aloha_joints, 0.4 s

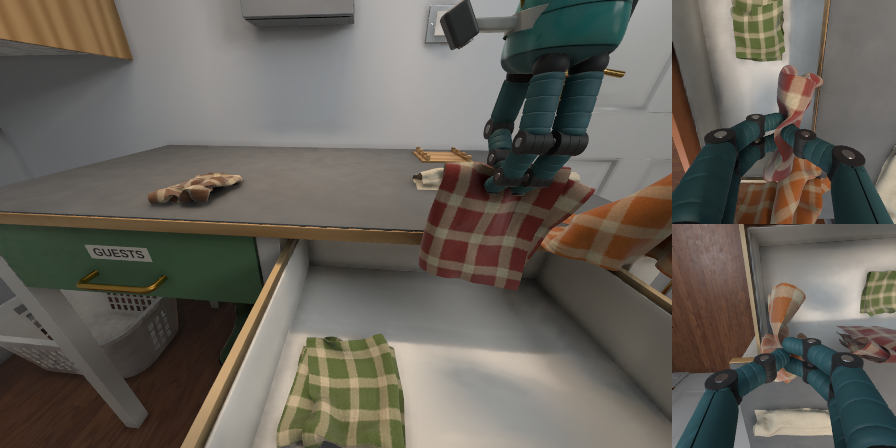R joints 110 99 -80 127 -76 83 143, 395 -310 313, 0 0 -100, 1 100 0, 0, tips 0 -3 141, 12 7 145, -12 7 144. L joints 124 19 -84 82 -80 82 86, 428 -135 272, 0 0 -100, 100 -4 0, 0, tips 0 5 142, 12 -8 145, -12 -8 145. Torso joints 407. Base. Head 5 28. Camera 190 8 341, 88 8 -47, 9 -100 0
[2.160, 0.327, -1.457, 1.430, -1.391, 1.438, 1.502, 0.00, 0.000, 0.005, 0.142, 0.012, -0.008, 0.145, -0.012, -0.008, 0.145, 1.924, 1.731, -1.401, 2.221, -1.332, 1.455, 2.495, 0.00, 0.000, -0.003, 0.141, 0.012, 0.007, 0.145, -0.012, 0.007, 0.144, 0.407, 0.000, 0.000, 0.000, 0.087, 0.488]

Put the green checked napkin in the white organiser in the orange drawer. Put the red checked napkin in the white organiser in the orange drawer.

[2.101, 0.294, -1.505, 1.418, -1.448, 1.381, 1.531, 0.00, 0.000, -0.011, 0.133, 0.012, 0.008, 0.138, -0.012, 0.008, 0.138, 1.924, 1.731, -1.401, 2.221, -1.332, 1.454, 2.495, 0.00, 0.000, 0.012, 0.133, 0.012, -0.007, 0.137, -0.012, -0.007, 0.137, 0.407, 0.000, 0.000, 0.000, 0.086, 0.488]
